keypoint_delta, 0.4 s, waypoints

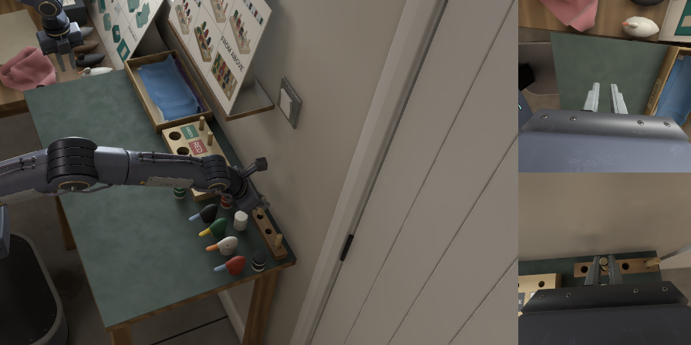R 148 1269 966, 58 76 28, 43 0 -90, 12. L -404 1232 1371, 8 100 4, 90 -9 43, 18. Base. Camera 1362, 8 76 64, 99 -11 0

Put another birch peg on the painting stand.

R419493637504501488494501510 L500500500 B500500500
